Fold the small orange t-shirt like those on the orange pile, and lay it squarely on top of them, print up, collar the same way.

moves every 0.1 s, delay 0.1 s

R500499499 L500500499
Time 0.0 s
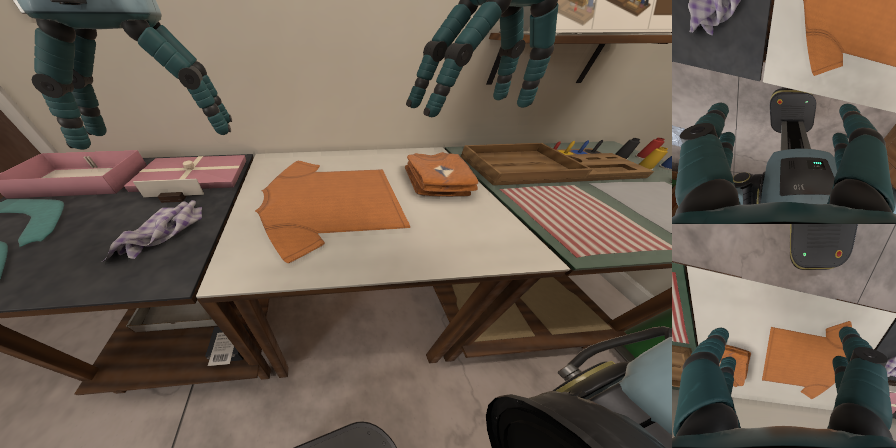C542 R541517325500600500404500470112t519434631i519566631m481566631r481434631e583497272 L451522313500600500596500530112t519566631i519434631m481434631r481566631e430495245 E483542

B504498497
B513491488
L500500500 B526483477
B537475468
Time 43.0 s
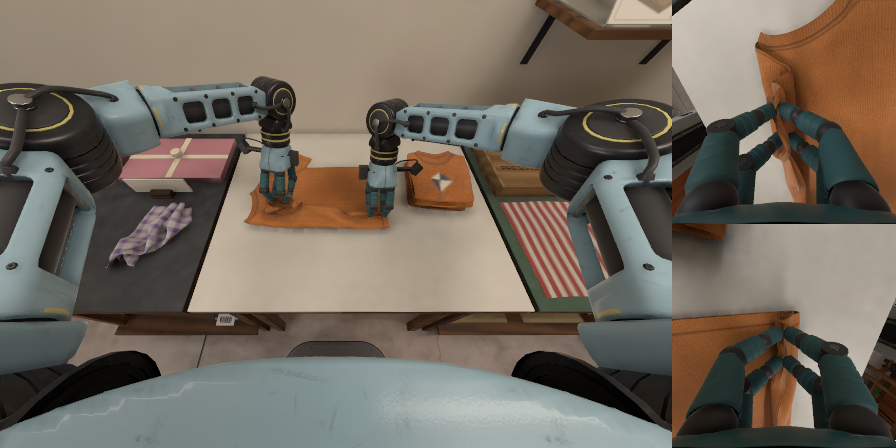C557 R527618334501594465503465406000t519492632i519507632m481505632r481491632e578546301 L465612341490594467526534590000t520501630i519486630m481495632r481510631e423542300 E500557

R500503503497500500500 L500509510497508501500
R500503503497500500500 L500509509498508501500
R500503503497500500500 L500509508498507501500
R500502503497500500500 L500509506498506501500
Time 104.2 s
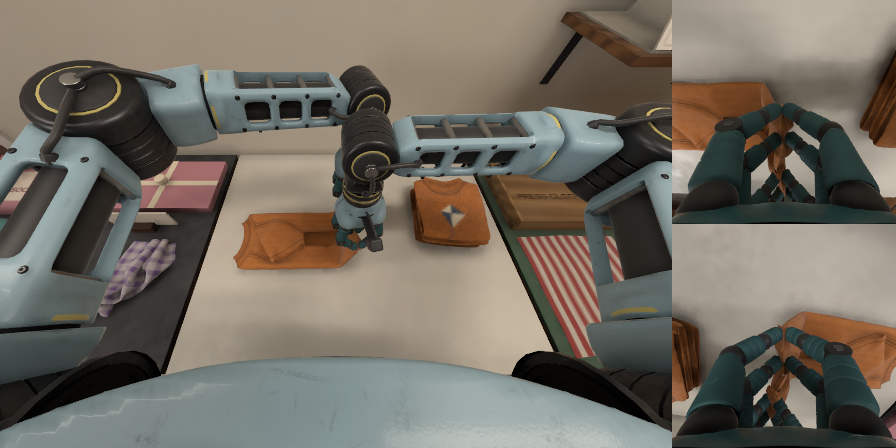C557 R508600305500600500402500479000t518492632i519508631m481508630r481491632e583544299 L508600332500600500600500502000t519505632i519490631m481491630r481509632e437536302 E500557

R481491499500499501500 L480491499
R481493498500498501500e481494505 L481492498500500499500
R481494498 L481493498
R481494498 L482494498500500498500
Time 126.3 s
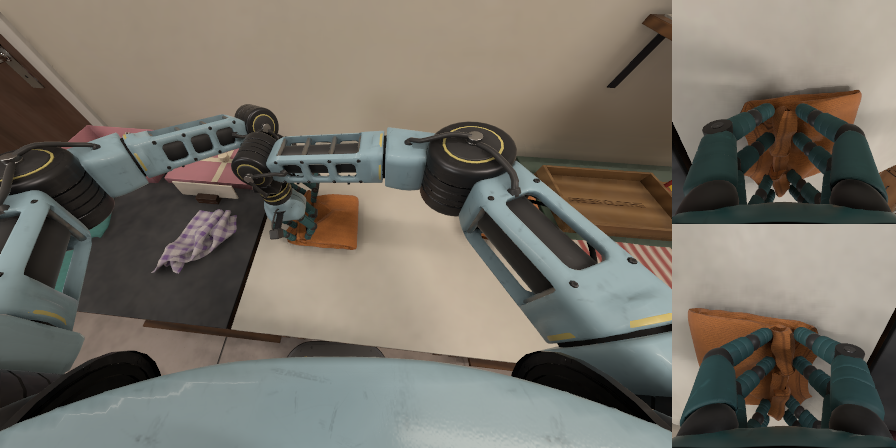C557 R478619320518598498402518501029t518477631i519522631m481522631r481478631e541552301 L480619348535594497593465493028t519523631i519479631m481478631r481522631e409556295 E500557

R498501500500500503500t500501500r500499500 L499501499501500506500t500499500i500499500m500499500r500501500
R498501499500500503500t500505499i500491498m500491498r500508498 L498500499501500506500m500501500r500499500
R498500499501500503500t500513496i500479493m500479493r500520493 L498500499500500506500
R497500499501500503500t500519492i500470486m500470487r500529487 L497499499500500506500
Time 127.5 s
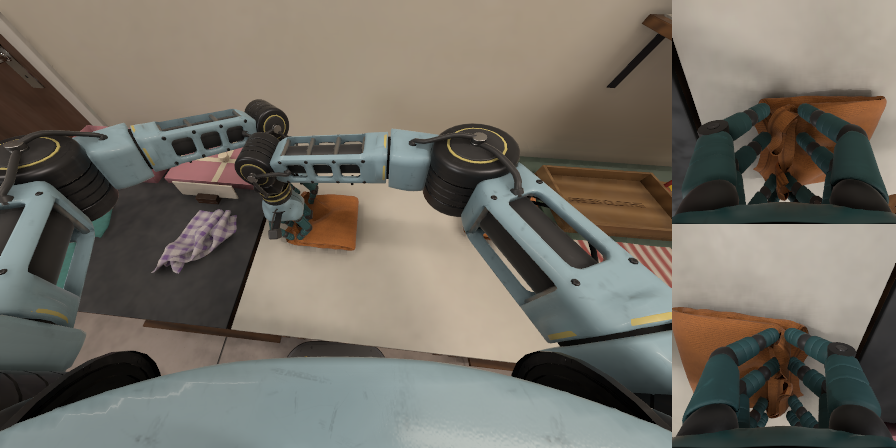C557 R475620320511599499401511501006t518487630i519509629m481510629r481490629e542553301 L478620348521598498598479492028t519522631i519478631m481478631r481522631e411553297 E500557

Ri500502501m500502501
Ri500502501
Rr500499501
Rt500499501m500501501
Ri500501501r500499501
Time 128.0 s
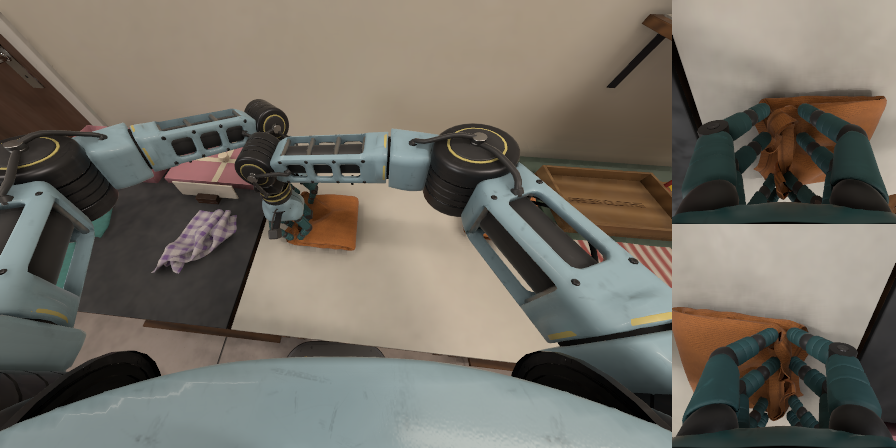C557 R475620320511599499401511501008t518486630i519511630m481512630r481488630e542553301 L478619348521598498598479492028t519522631i519478631m481478631r481522631e411553297 E500557

hold
Rt500501500
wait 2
R501500499500500501500t500499500i500501500m500501500r500499500 L501500499500500502500t500506500i500494500m500494500r500506500
R500500500500500503500t500494500i500506500m500506500r500494500 L500500499500500505500
R500501500501500504500t500488500i500513500m500513500r500487500 L500500499501500507500m500495500r500505500
R500501500501500504500t500487500i500515500m500514500r500486500 L501500499501500508500
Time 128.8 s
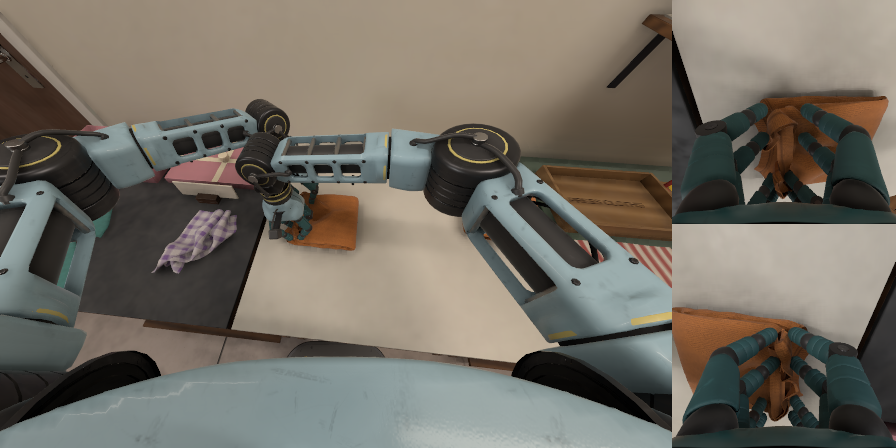C557 R475620320509600499400509501015t518483631i519515631m481515631r481485631e543553301 L477620348518598498598482493038t519527631i519473631m481473631r481527631e413552297 E500557

R500501499501500504500 L501501499501501508500
R500500498500500504500 L500500499501500508500e512493506
R500500499500500504500 L500500499501500508500
R501500499500500504500 L500500499501500507500
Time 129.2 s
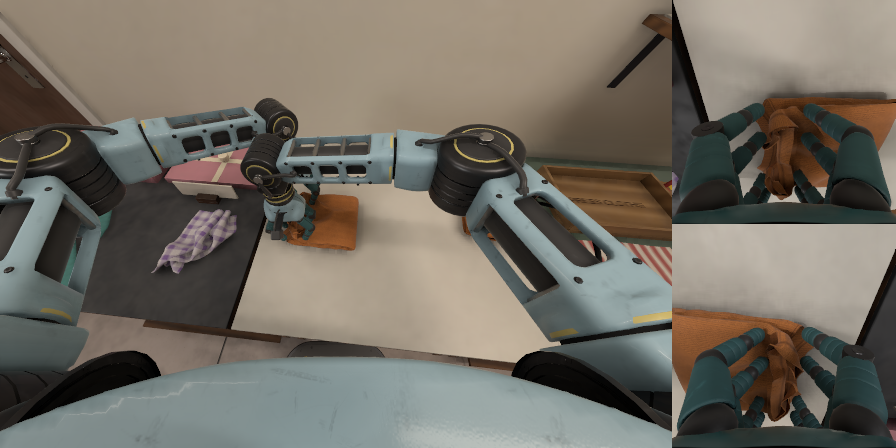C557 R474620321505600500400505501039t518472631i519527631m481527631r481473631e545554302 L477620348509600499599491492040t519528631i519472631m481472631r481528631e416550299 E500557

L501500499501500505500
L501500499500500503500
hold
hold
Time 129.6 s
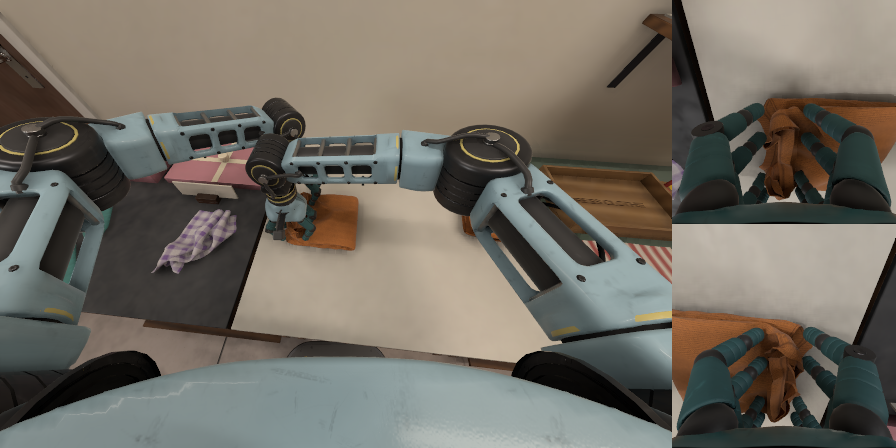C557 R474620321502600500400502501040t518472631i519528631m481528631r481472631e547554302 L477620348504600500600496492040t519528631i519472631m481472631r481528631e418550299 E500557

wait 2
R500500500 L500499498500500501500
R498500502500500501500 L498500497
R497500503500499501500 L497500496501500502500
R496500503501499502500 L496500496501500503500
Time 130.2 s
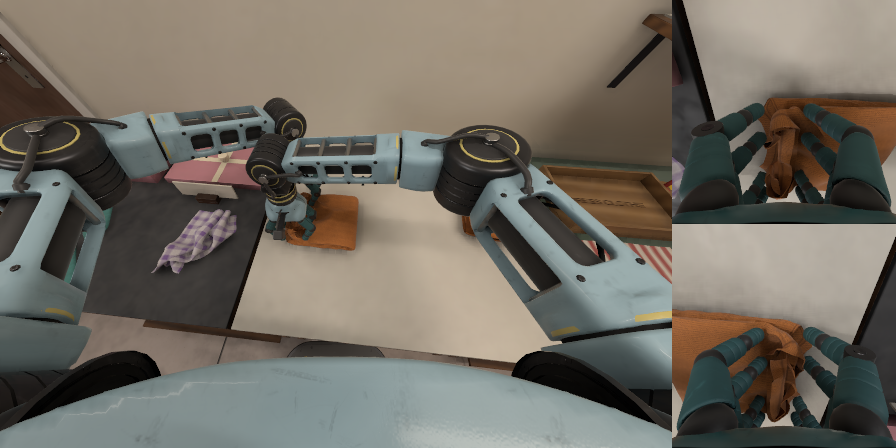C557 R474620321501600500400501501040t518472631i519528631m481528631r481472631e546554302 L476620348503600499600497492040t519528631i519472631m481472631r481528631e417549299 E500557

R496500502 L495500496
R495500502 L494500497500500502500
R494500502 L493500498
R492500501 L492500499
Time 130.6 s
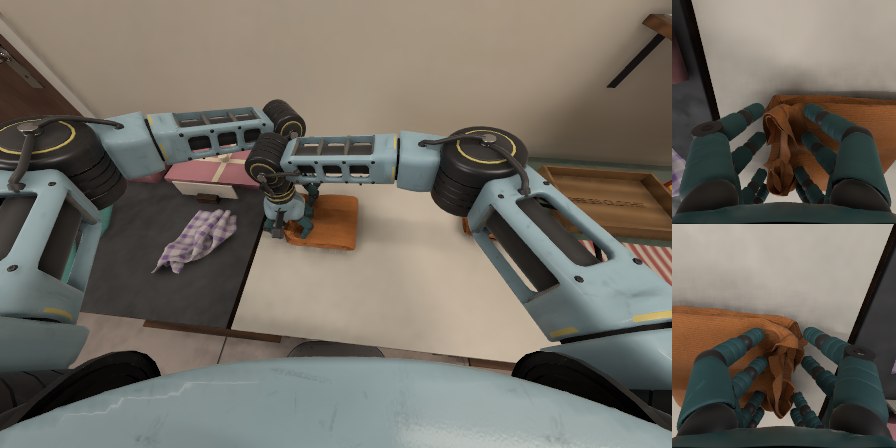C557 R472621322500600500400500500040t518472631i519528631m481528631r481472631e545555302 L475621347500600500600500492040t519528631i519472631m481472631r481528631e416549299 E500557

R492500501 L491499499
R491500500 L491499499
R490500500500499500500 L490499499
R489500500 L490500499
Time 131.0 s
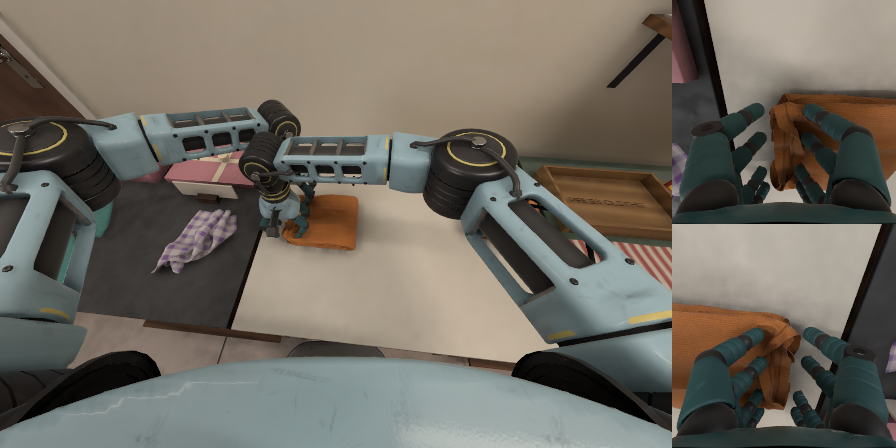C557 R469621323500600500400500500040t518472631i519528631m481528631r481472631e541555301 L472621347500600500600500492040t519528631i519472631m481472631r481528631e414549298 E500557

R489500500 L489500500
R489500500500500501500 L488500500
R488500501 L487500500
R488500501501500502500 L487500500
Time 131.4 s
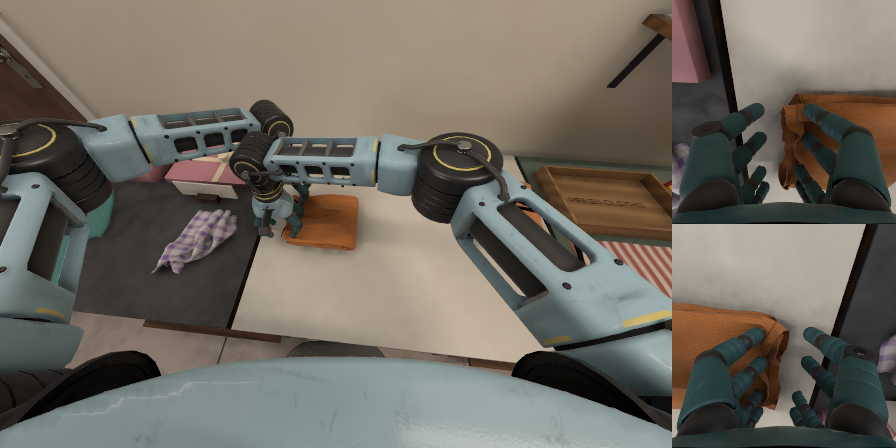C557 R465621323500600500400500500040t518472631i519528631m481528631r481472631e537555299 L468621347500600500600500492040t519528631i519472631m481472631r481528631e412549297 E500557

R487500500501500502500 L487500500
R488500500501500502500 L487500500
R489500500500500502500 L489500500
R491499500500500502500 L491499500
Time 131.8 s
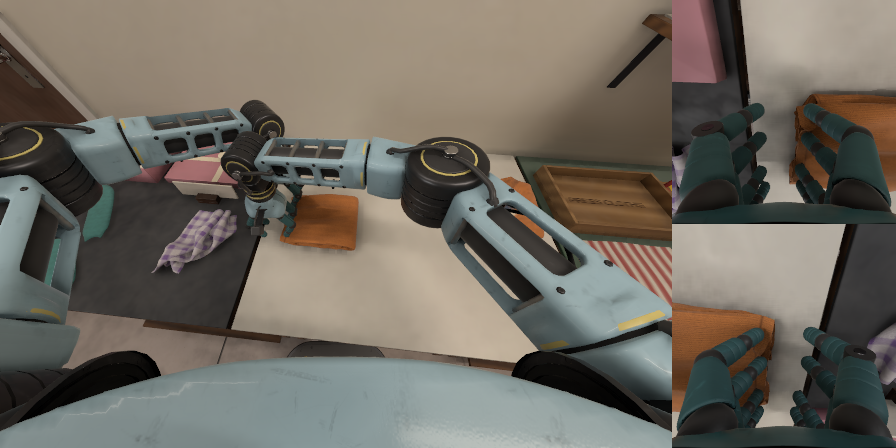C557 R461621324498600500400498500040t518472631i519528631m481528631r481472631e533556298 L463621347500600500600500492040t519528631i519472631m481472631r481528631e409549295 E500557

R493496499501500502500 L493497501
R495492499501499502500 L495493501
R496488498501499502500 L496489501
R497486498 L497486501
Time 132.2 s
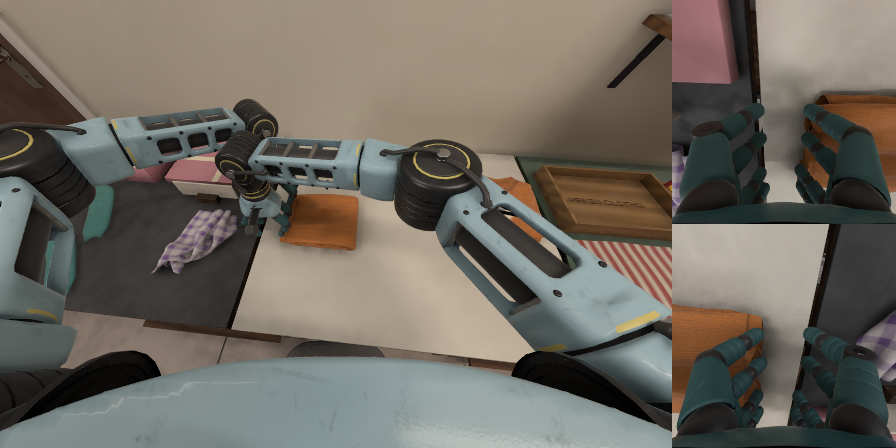C557 R458620324496600501400496499040t518472631i519528631m481528631r481472631e532555297 L461620348500600500600500492040t519528631i519472631m481472631r481528631e408548295 E500557

R499486498500499501500 L498485500
R500487498 L500486500
R502488498500498500500 L502488499
R503489498500498499500 L503489499
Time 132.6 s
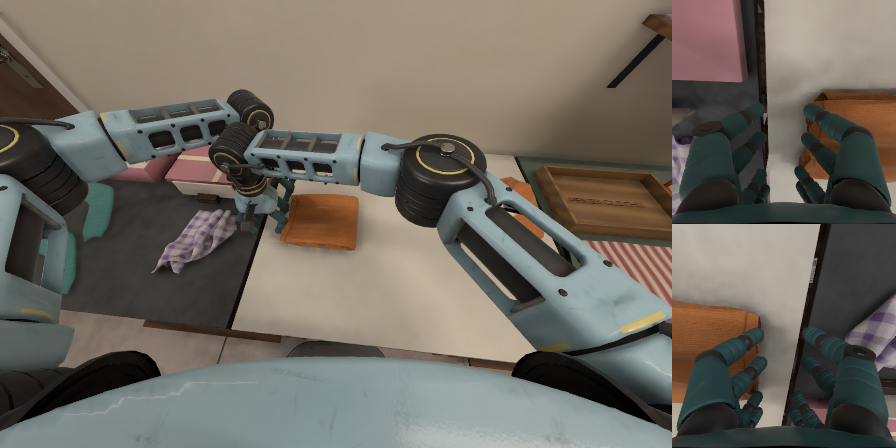C557 R458616324495600501400495498040t518472631i519528631m481528631r481472631e532553298 L460616348500600500600500492040t519528631i519472631m481472631r481528631e407547294 E500557

R505489498 L505489499
R506490498500499498500 L506490500
R507491497500499498500 L507490500
R507491497 L507491499
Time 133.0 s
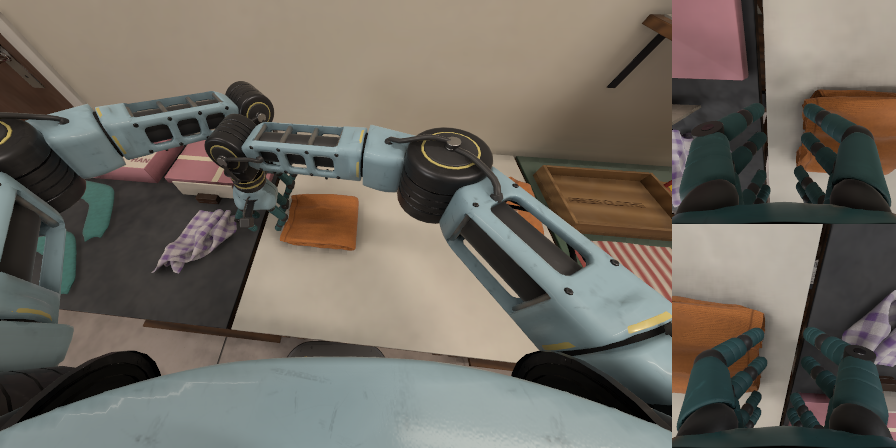C557 R459613323497600501400497496040t518472631i519528631m481528631r481472631e533552298 L461612349500600500600500492040t519528631i519472631m481472631r481528631e408546295 E500557

R508492497500498499500 L508492499
R508492497500498499500 L509492499
R509493497 L509493499
R509494497500499499500 L509493499
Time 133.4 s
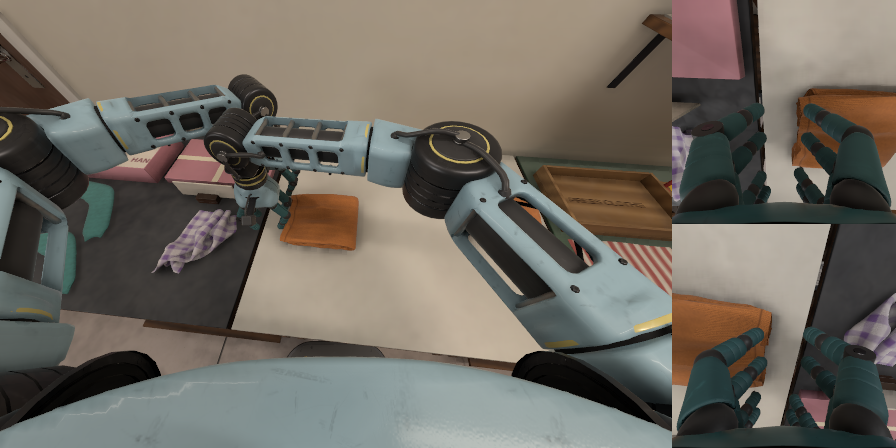C557 R461610323498600501400498494040t518472631i519528631m481528631r481472631e535550299 L464610349500600500600500492040t519528631i519472631m481472631r481528631e410545295 E500557

R508494498 L508494499
R508495498499499499500 L508494499
R508495498 L508495499
R507496498500499499500 L507496499
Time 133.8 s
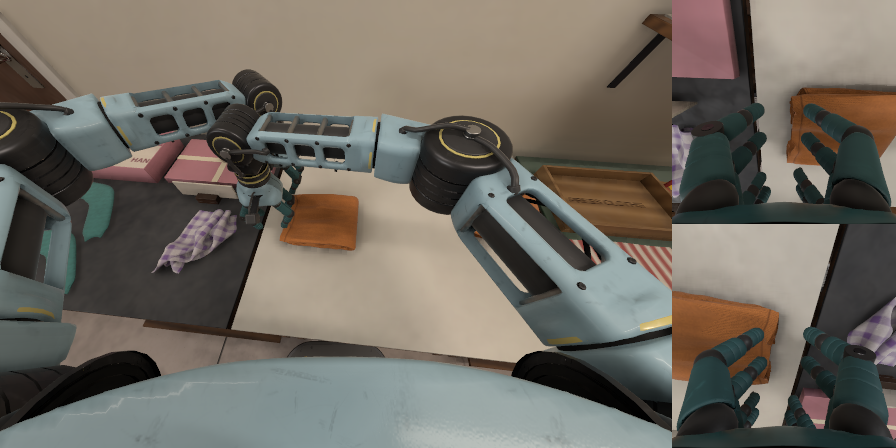C557 R463608322499600500400499493040t518472631i519528631m481528631r481472631e537549300 L466608349500600500600500492040t519528631i519472631m481472631r481528631e411544296 E500557

R505497498 L505497499
L503498499
R502499499
hold
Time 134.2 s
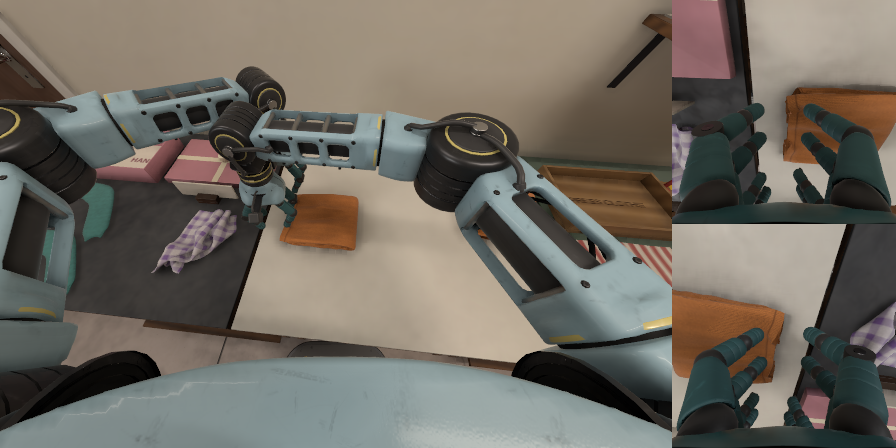C557 R465608322500600500400500493040t518472631i519528631m481528631r481472631e538549300 L467607349500600500600500492040t519528631i519472631m481472631r481528631e412544296 E500557

hold
R504499499t500504499i500494499m500494499r500505499 L504499499t500497500i500506499m500506499r500494499
R508499498t500515496i500478493m500478493r500522494 L507499498t500486496i500522493m500523492r500478493
R511499498t500506499i500490498m500490498r500510498 L511500497500500501500t500494499i500510498m500511498r500490498
R513500498500499501500t500516495i500476491m500476491r500524491 L513500497t500502501i500497501m500496501r500503501
R515500498t500493502i500511503m500511503r500490503 L515500497
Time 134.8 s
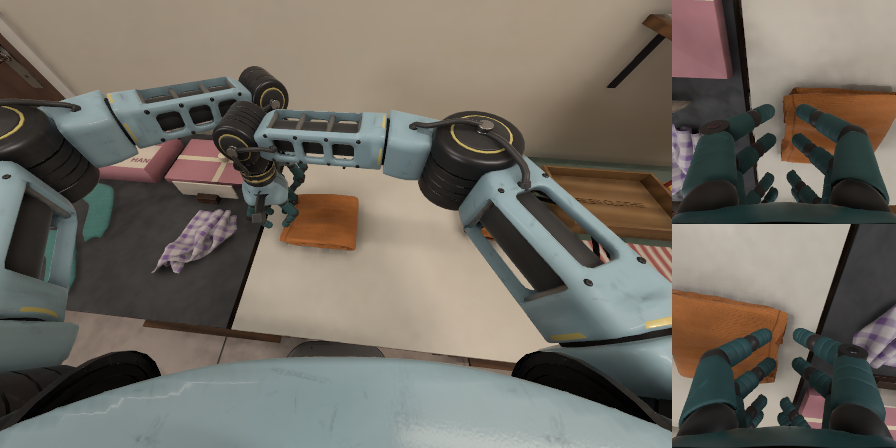C557 R467608322500600501400500493017t518481629i519514628m481514628r481486628e542549301 L470608348500600500600500492018t519519629i519485628m481486628r481515628e414544297 E500557

R516500497500499501500i500513504m500513504r500487504 L516499497500500501500
R518499497500499501500 L518499497500500502500i500496501m500496501r500504501
R519499497 L519499497
R521499497500499502500 L520499496501500502500
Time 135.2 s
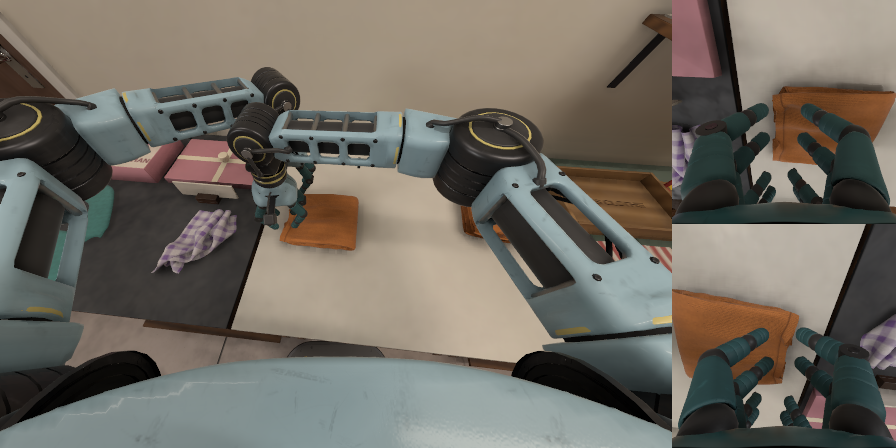C557 R472608321498600501400498491032t518475631i519523631m481523631r481477631e548549302 L474608348498600500600502492033t519525631i519476631m481475631r481524631e418544299 E500557

R522500497 L521499496
R522500497500499502500 L522499496501500502500
R523500497 L523499496
R523499497500499501500 L523500496e521496505
